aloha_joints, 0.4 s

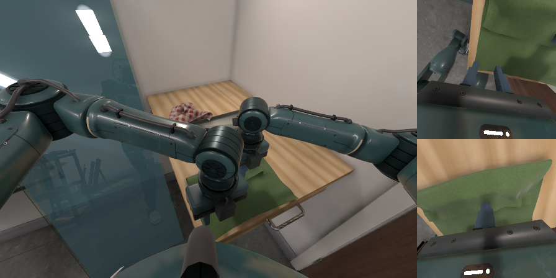R joints 73 35 -77 112 78 -98 52, 404 -111 846, 0 -1 -100, 38 -92 1, 0. L joints 93 10 -95 120 90 -85 132, 275 -24 869, 0 1 -100, 37 -93 -1, 36. Torso joints 315. Base. Head -2 42. Camera 113 -3 1250, 74 -3 -67, -4 -100 0
[1.616, 0.172, -1.652, 2.090, 1.578, -1.489, 2.296, 0.32, 1.278, 0.611, -1.348, 1.950, 1.363, -1.711, 0.905, 0.00, 0.315, 0.000, 0.000, 0.000, -0.035, 0.731]

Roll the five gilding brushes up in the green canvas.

[1.616, 0.172, -1.652, 2.090, 1.578, -1.489, 2.295, 0.32, 1.280, 0.596, -1.349, 1.923, 1.360, -1.709, 0.893, 0.00, 0.315, 0.000, 0.000, 0.000, -0.035, 0.731]
